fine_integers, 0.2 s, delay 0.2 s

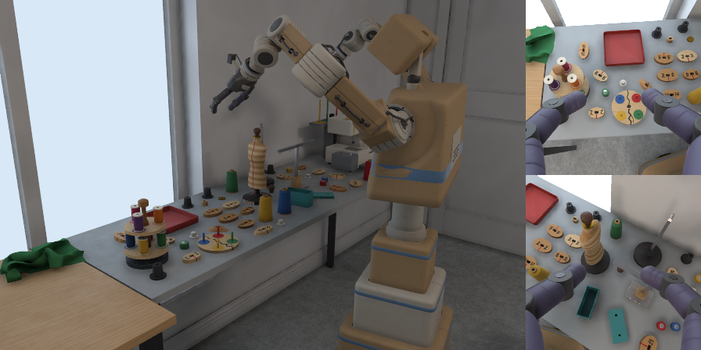R 489 -310 489, 68 18 -71, 26 -96 1, 47, tips 0 -32 146, 0 32 147. L 487 331 485, 68 -19 -71, -25 -97 1, 48, tips 0 33 146, 0 -32 147. Base. Camera -270 1525 721, 44 -84 -30, -88 -47 0
48892,-30998,48859,-27908,-3797,-11567,4735,0,-3219,14616,0,3175,14678,48717,33087,48526,27867,-3557,11516,4794,0,3278,14603,0,-3176,14675,0,0,0

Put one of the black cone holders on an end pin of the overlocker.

48917,-31198,48813,-27901,-3771,-11559,4787,0,-3242,14620,0,3227,14678,48739,32889,48569,27878,-3586,11515,4779,0,3270,14606,0,-3211,14681,-211,4306,366
